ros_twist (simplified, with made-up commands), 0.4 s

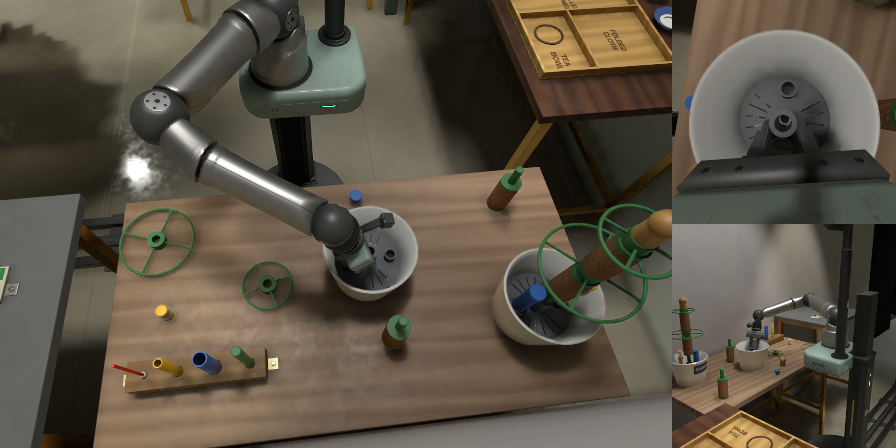R 539 164 113, -10 37 -93, 97 25 0, 34. Camera 891 48 980, -45 6 -89, 10 99 1

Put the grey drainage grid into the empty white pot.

twist: {linear: {x: -0.002, y: 0.001, z: -0.037}, angular: {x: 0.00, y: 0.00, z: 0.00}}
gripper: {position: 0.000}
